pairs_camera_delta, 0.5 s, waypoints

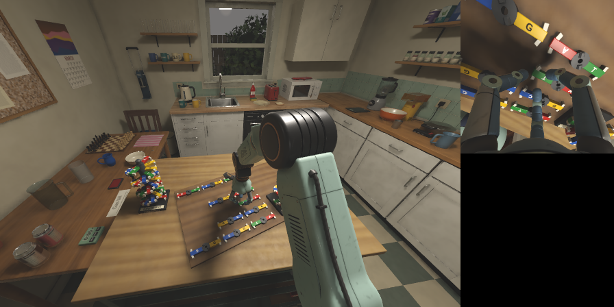R 53 230 761, 0 82 57, 91 -25 35, 34, tips 0 -25 147, 22 12 147, -22 12 147. Base. Head -25 35. Camera 1573, 0 -82 -57

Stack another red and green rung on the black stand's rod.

position x=+0 y=+18 z=+14 grip=-8 thumb thumb_x=+0 thumb_y=+4 thumb_z=-1 index index_x=-3 index_y=-2 index_z=-1 middle middle_x=+3 middle_y=-1 middle_z=-1 | base forward=+0 left=+0 turn_left=+0.0 | head pan=+0.1 tilt=+0.0
